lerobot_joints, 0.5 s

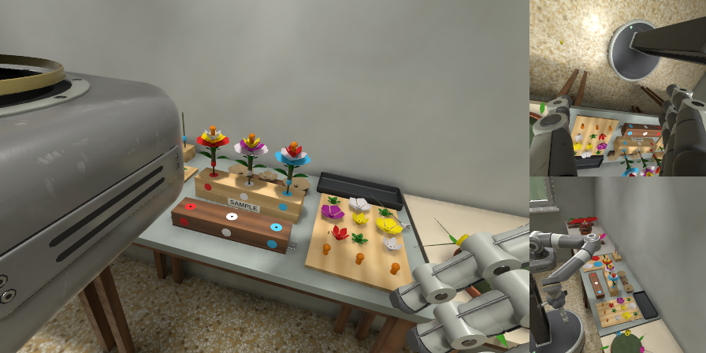R joints 22 84 -88 118 35 118 74, 135 -389 258, 1 26 -96, -28 93 25, 152, tips 0 -92 176, 30 90 178, 0 90 178, -30 90 178. Torso joints 911. Base. Camera -23 -204 451, 85 19 -49, 27 -96 8
{"j1.pos": 21.6, "j2.pos": 84.0, "j3.pos": -87.6, "j4.pos": 118.4, "j5.pos": 35.1, "j6.pos": 117.6, "j7.pos": 74.3, "grip.pos": 100, "thumb_x.pos": 0.0, "thumb_y.pos": -92.4, "thumb_z.pos": 176.0, "index_x.pos": 30.3, "index_y.pos": 90.2, "index_z.pos": 178.2, "middle_x.pos": 0.0, "middle_y.pos": 90.2, "middle_z.pos": 178.2, "ring_x.pos": -30.3, "ring_y.pos": 90.2, "ring_z.pos": 178.2, "t1.pos": 911.5, "forward.pos": 0.0, "left.pos": 0.0, "turn_left.pos": 0.0}

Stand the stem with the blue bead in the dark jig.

{"j1.pos": 25.6, "j2.pos": 75.1, "j3.pos": -77.4, "j4.pos": 118.9, "j5.pos": 22.1, "j6.pos": 114.2, "j7.pos": 55.6, "grip.pos": 100, "thumb_x.pos": 0.0, "thumb_y.pos": -92.3, "thumb_z.pos": 176.1, "index_x.pos": 30.3, "index_y.pos": 90.1, "index_z.pos": 178.2, "middle_x.pos": 0.0, "middle_y.pos": 90.1, "middle_z.pos": 178.2, "ring_x.pos": -30.3, "ring_y.pos": 90.1, "ring_z.pos": 178.2, "t1.pos": 912.2, "forward.pos": 0.0, "left.pos": 0.0, "turn_left.pos": 0.0}
